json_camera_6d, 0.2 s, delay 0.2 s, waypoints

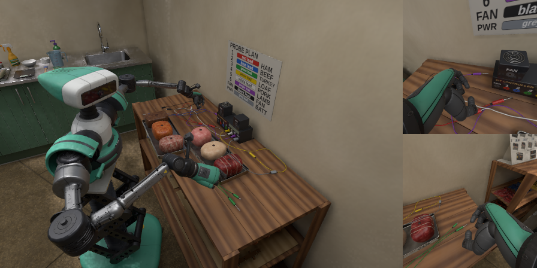R 45 162 929, 16 33 93, 95 20 -24, 11, tips 17 28 106, 17 66 108, 6 44 74, -10 40 66, -21 39 60. L 5 -181 1611, 37 84 39, -40 52 -75, 11, tips 17 -28 106, 17 -66 108, 6 -44 74, -10 -40 66, -21 -39 60. Base. Camera 905, 0 -82 -57
{"right": {"position": [0.045, 0.162, 0.929], "rotation": [0.265, -0.923, 0.280, 0.950, 0.202, -0.236], "gripper": 0.011, "thumb": [0.017, 0.028, 0.106], "index": [0.017, 0.066, 0.108], "middle": [0.006, 0.044, 0.074], "ring": [-0.010, 0.040, 0.066], "little": [-0.021, 0.039, 0.060]}, "left": {"position": [0.005, -0.181, 1.611], "rotation": [0.837, -0.121, -0.533, -0.403, 0.523, -0.751], "gripper": 0.011, "thumb": [0.017, -0.028, 0.106], "index": [0.017, -0.066, 0.108], "middle": [0.006, -0.044, 0.074], "ring": [-0.010, -0.040, 0.066], "little": [-0.021, -0.039, 0.060]}, "base": [0.000, 0.000, 0.000]}

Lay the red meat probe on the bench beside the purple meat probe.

{"right": {"position": [0.044, 0.159, 0.930], "rotation": [0.266, -0.921, 0.284, 0.950, 0.202, -0.236], "gripper": 0.012, "thumb": [0.017, 0.028, 0.107], "index": [0.018, 0.066, 0.108], "middle": [0.006, 0.044, 0.073], "ring": [-0.010, 0.040, 0.066], "little": [-0.021, 0.039, 0.059]}, "left": {"position": [0.003, -0.182, 1.613], "rotation": [0.831, -0.125, -0.542, -0.411, 0.519, -0.749], "gripper": 0.012, "thumb": [0.016, -0.028, 0.106], "index": [0.017, -0.066, 0.108], "middle": [0.006, -0.043, 0.074], "ring": [-0.010, -0.040, 0.066], "little": [-0.021, -0.039, 0.059]}, "base": [0.005, -0.015, -0.083]}
